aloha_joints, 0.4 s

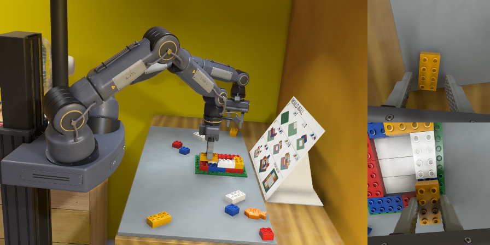R joints -38 67 -5 72 -14 54 41, 487 111 81, 0 0 -100, 6 -100 0, 31. L joints 33 68 8 27 -25 75 -126, 595 545 61, 0 0 -100, -99 16 0, 48. Torso joints 548. Base. Camera 475 -1299 666, -6 95 -32, 99 9 7
[0.583, 1.185, 0.141, 0.472, -0.444, 1.316, -2.194, 0.43, -0.659, 1.177, -0.094, 1.251, -0.249, 0.938, 0.722, 0.28, 0.548, 0.000, 0.000, 0.000]

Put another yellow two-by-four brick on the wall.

[0.583, 1.185, 0.141, 0.473, -0.444, 1.316, -2.194, 0.43, -0.651, 1.206, -0.097, 1.246, -0.256, 0.904, 0.715, 0.16, 0.548, 0.000, 0.000, 0.000]
